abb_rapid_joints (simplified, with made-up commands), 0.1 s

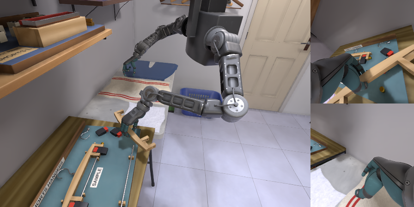R joints 26 69 -51 130 32 -54 79, 455 -207 952, 4 34 -94, 99 -12 0, 29, tips 15 17 125, 15 77 125, 6 44 74, -10 40 66. L joints 12 55 -29 114 18 -70 63, 519 341 900, 6 0 -100, -93 -36 -5, 23, tips 16 -27 124, 21 -65 126, 4 -65 125, -12 -64 122. Torso joints 415. Base. Camera 568 982 1500, -22 -80 -56, -97 24 4
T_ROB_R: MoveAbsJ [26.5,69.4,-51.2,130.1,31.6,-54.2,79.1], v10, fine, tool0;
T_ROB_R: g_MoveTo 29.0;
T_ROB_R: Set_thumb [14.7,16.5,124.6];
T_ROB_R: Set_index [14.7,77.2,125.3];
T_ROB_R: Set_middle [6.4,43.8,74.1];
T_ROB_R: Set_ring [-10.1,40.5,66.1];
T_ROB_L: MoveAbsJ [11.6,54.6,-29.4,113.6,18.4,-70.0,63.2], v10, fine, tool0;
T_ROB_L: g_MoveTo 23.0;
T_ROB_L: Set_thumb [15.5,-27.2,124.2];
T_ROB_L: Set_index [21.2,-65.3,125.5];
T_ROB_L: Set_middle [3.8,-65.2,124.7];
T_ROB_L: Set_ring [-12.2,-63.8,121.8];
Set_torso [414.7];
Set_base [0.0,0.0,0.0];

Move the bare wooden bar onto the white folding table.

T_ROB_R: MoveAbsJ [26.5,69.4,-51.2,130.1,31.6,-54.1,79.1], v10, fine, tool0;
T_ROB_R: g_MoveTo 29.1;
T_ROB_R: Set_thumb [14.6,16.2,124.8];
T_ROB_R: Set_index [14.9,77.7,125.9];
T_ROB_R: Set_middle [6.3,43.9,74.1];
T_ROB_R: Set_ring [-10.1,40.7,66.1];
T_ROB_L: MoveAbsJ [11.2,46.1,-33.0,118.8,6.7,-85.7,74.7], v400, fine, tool0;
T_ROB_L: g_MoveTo 8.1;
T_ROB_L: Set_thumb [15.9,-52.1,115.3];
T_ROB_L: Set_index [20.5,-50.0,120.5];
T_ROB_L: Set_middle [4.1,-59.8,122.8];
T_ROB_L: Set_ring [-11.8,-59.2,120.1];
